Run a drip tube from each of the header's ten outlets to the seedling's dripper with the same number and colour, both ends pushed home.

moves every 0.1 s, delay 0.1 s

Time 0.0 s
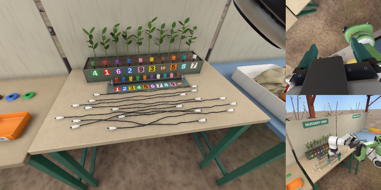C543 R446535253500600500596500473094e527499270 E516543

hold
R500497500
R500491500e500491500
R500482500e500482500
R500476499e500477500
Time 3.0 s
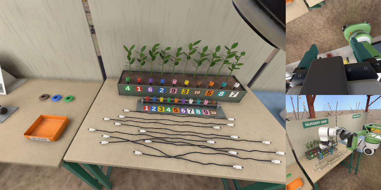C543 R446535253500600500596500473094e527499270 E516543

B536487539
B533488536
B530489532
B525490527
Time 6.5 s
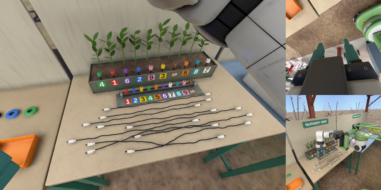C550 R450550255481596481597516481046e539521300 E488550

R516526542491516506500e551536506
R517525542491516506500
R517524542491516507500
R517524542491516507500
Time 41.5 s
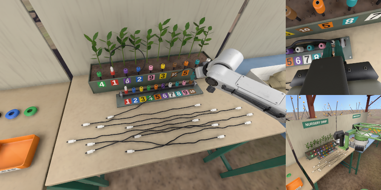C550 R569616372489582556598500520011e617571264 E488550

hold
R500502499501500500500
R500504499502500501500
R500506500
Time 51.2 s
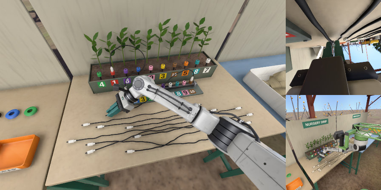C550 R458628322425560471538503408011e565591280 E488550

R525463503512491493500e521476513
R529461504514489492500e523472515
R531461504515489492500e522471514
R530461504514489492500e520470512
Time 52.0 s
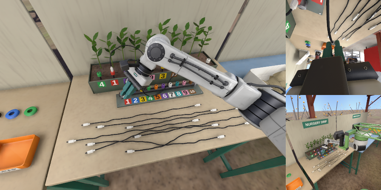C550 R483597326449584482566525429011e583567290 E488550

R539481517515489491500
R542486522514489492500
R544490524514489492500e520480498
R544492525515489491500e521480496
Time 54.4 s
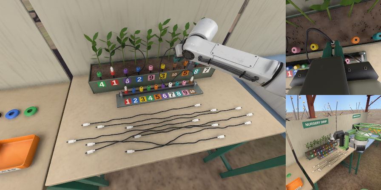C550 R544598388488582556598500520011e601555285 E488550

hold
hold
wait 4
R500501500501500500500
R500504499502500500500
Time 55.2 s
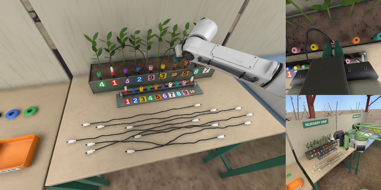C550 R544599388488581557598500520011e601556285 E488550

R500506499
R500507500
R500508500499500500500
R499511499498500500500
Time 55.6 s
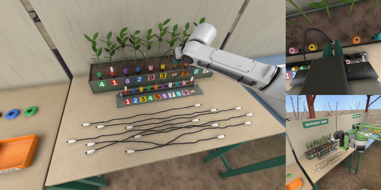C550 R544601388489581558598500520011e601558284 E488550

R499515499497500500500
R499520499496500500500
R499524499
R499527499495500499500
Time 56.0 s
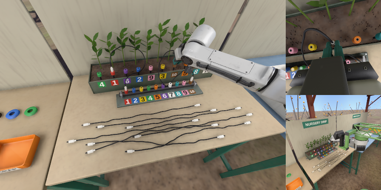C550 R544602388488581558598500520011e600559284 E488550

R499527498
hold
hold
R500520498
R500509499497500500500e499497502
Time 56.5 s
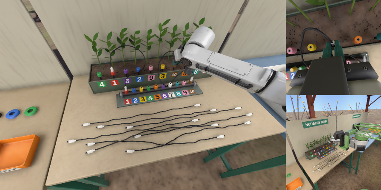C550 R544603388488580558598500520011e600560284 E488550

R500497499499500500500e502494501
R499495499e501494501
R499494499
hold
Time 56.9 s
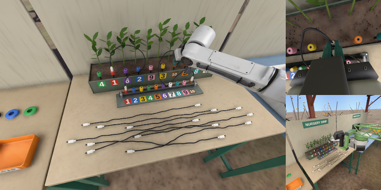C550 R544602388488581557598500520011e601558284 E488550

hold
R500494499501500500510
R500494499501500501508
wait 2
R499494499501500500500
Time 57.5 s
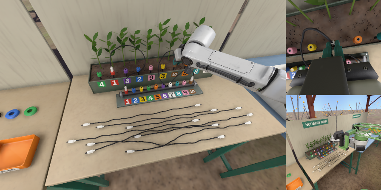C550 R544603388488581557598500520012e601558284 E488550

hold
R500500499
R501496496
R502491493500499499500
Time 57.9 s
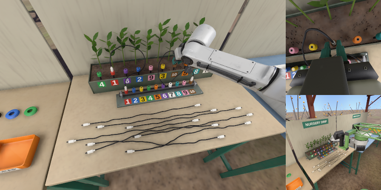C550 R544601387488581558598500520019e602558284 E488550

R503482487498498497500
R505474480496496495500
R506469475494493492500e514470498
R507471473492490489500e512465499
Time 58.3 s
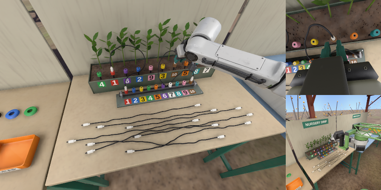C550 R546593381490583555597496524019e606550283 E488550

R507479472491489487500e508468500
R507489472491489486500e506473499
R507498472490489486500
R507501472490489486500
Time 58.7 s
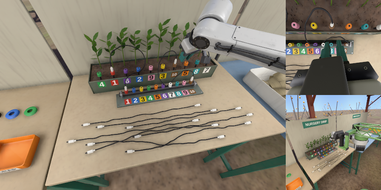C550 R549586369499590543590482540019e609539282 E488550

R506504472490489487500
R506504472491489487500
R506503473491489487500
R507503473491489486500e499483501
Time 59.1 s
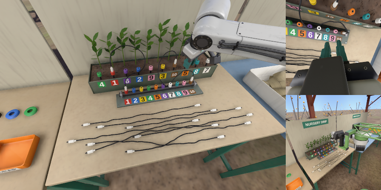C550 R551587358511594532577472557019e610534282 E488550

R507503473490489486500e497482502
R506503473490489487500e495485503
R506503473491489487500
R507503474491489487500
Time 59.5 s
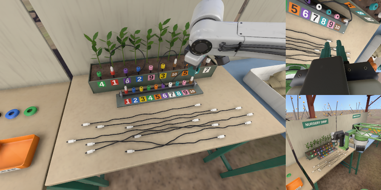C550 R554588345527594521558467574019e609527283 E488550

R507504475491489486500
R506505477491489486500e490488506
R504510482490489487500e484482509
R502516489490490487500e479484512
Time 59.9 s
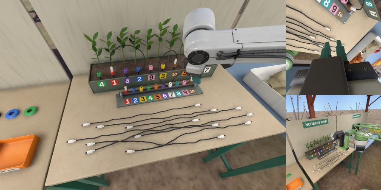C550 R557591336540590515541467585019e605522285 E488550

R501522495491490487500e475495515
R500525500491489486500e475507516
R499526502491489486500
R499527501491489487500
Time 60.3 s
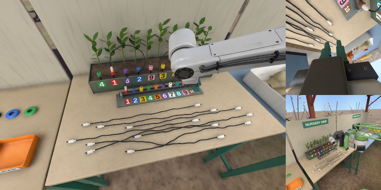C550 R557600335556582511521473594019e594523291 E488550

R499527501491489487500
R499527501491489487500
R498527501491488487500
R499526501492489487500
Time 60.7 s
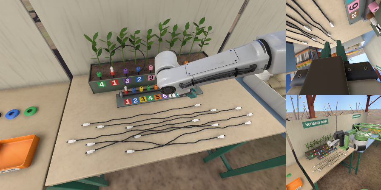C550 R557611335569572510501484599019e584531297 E488550

R499525502492489487500
R498524502492490488500e473516507
R499518501494492492500
R499511500497495495500
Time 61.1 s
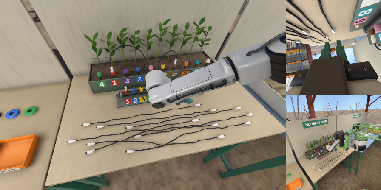C550 R556622336579560514485497599019e573538299 E488550

R500505500499498497500
hold
hold
hold
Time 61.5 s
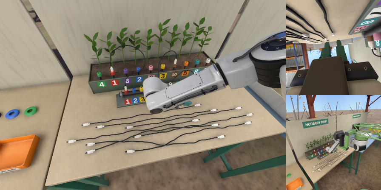C550 R556624336581557515482500598019e572539300 E488550

R509503501
R519507503500499500500
R529511505
R532513506499498500500
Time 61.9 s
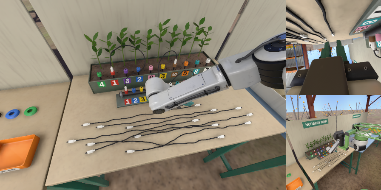C550 R561626337581557516481500598019e576540299 E488550

R529515505e515502495
R522515504500499501500
R513512502
R507510501
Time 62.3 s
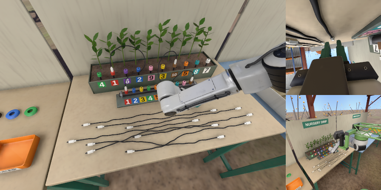C550 R572633339580558517479500598019e581542297 E488550

R502506500
hold
hold
R500500500500500500481
hold
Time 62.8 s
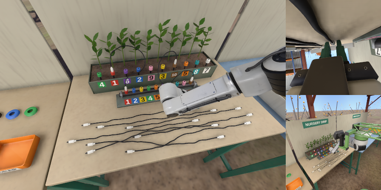C550 R573635339580558517479500598019e581543297 E488550

hold
hold
hold
hold
R500498499
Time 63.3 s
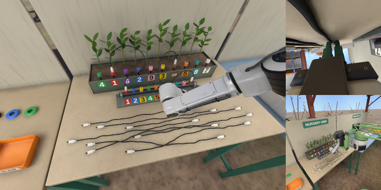C550 R573635339580558517479500598011e581543297 E488550

R500493499
R500486500501501502500
R498480499503504504500
R497477498505507507500
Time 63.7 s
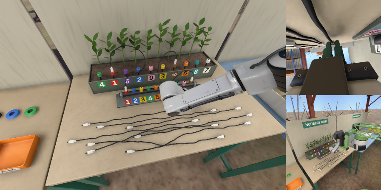C550 R572629339578560516483496598011e584540296 E488550

R496476497507509510500
R495476497508510512500e519479493
R494476497508511513500
R494476497508511513500
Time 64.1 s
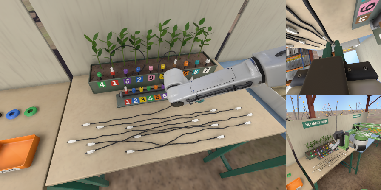C550 R570619338568572512499484599011e592532293 E488550

R495476496508511513500
R494476497509511513500
R493477497508512513500
R493477498508512513500
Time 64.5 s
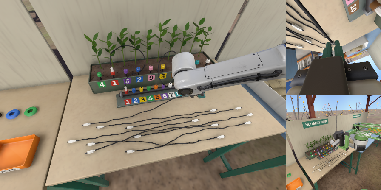C550 R568610337557581512517474595011e601526288 E488550

R492478498508511513500
R489481500509511513500
R484485502509511513500e510494492
R480488504508511513500e505498496
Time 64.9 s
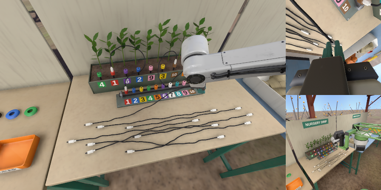C550 R562601337541590515540467586011e607523284 E488550

R478489505508511513500
R478490506508511513500
R478491506509511513500
R478490506509511513500
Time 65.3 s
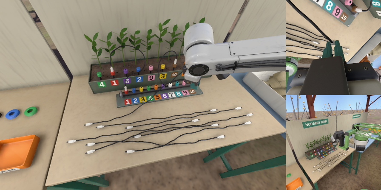C550 R553597339527594521559467574011e609525283 E488550

R478491506509511513500
R480495508509511513500
R483501510508511513500
R487509513508511514500
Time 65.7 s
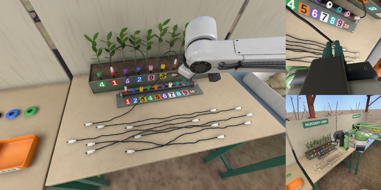C550 R545595342515595528574471561011e610531282 E488550

R491517516509511513500e505525495
R494522517509511513500e506530493
R494523518509511513500e506532492
R495524518509511513500
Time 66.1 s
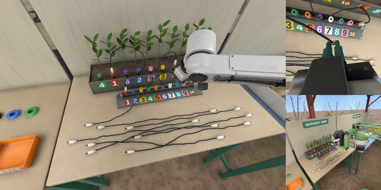C550 R542604349502593538588480544011e612543279 E488550

R494521518510511513500
R495522518509510513500
R495520519508510512500
R495515520507509510500
